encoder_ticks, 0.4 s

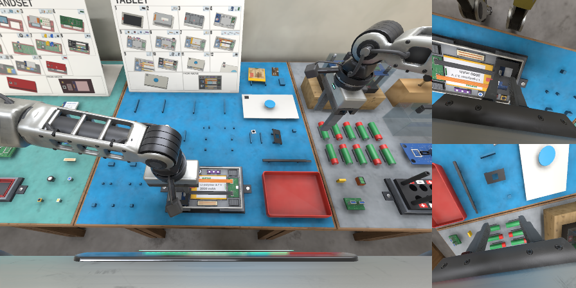R joints 86 57 -102 97 -94 74 -47, 453 -296 110, 0 0 -100, 100 -4 0, 62. L joints 67 34 -106 124 58 -79 95, 275 94 33, 0 0 -100, 2 100 0, 22. Torso joints 462. Base. Head 0 58. Camera 109 0 518, 53 0 -85, 0 -100 0
3026,2695,883,3146,976,2895,1511,62,2816,2436,847,3456,2711,1154,3126,22,462,0,0,2048,2048,2709

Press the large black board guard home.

3006,2688,891,3137,993,2866,1504,62,2817,2437,849,3458,2713,1152,3126,22,462,0,0,2048,2048,2707
